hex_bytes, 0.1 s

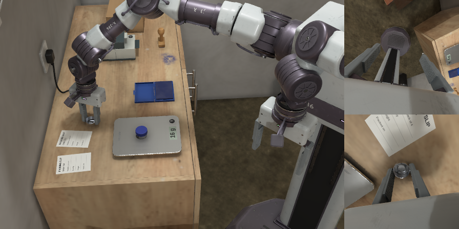R -291 964 980, -3 99 -10, -95 0 32, 37. L 232 705 599, 0 100 0, -75 0 66, 104. Camera 971, -1 69 72, 100 1 0

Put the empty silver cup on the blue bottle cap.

800800800800800800A57800800800800800800000
